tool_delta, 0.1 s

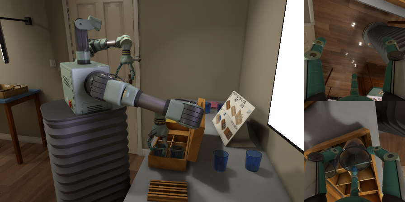R 37 579 999, 0 100 0, -46 0 89, 67, tips 0 -42 146, 36 21 146, -36 21 146. L -179 264 1472, 0 100 0, 53 0 -85, 142, tips 0 82 147, 71 -41 147, -71 -41 147. Base. Camera 670, 0 29 96, 100 1 0

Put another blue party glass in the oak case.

R500499500500500500508t500495500i504502500m496502500 L500500500 B500500500
